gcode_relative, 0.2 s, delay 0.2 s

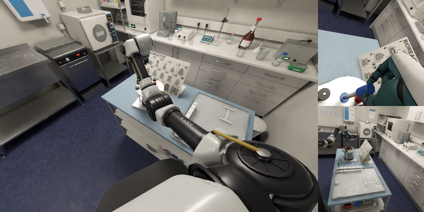R 688 -203 299, -1 -1 -100, 99 -14 0, 8, tips 15 31 124, 15 61 125, 6 46 62, -10 42 56, -22 41 51. Base. Head -25 50. Camera 63 -35 688, 58 -27 -77, -42 -91 0

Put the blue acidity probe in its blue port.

G91 G1 X-0.5 Y0.4 Z-3.0 A0.0 B0.0 C0.0 S0.0
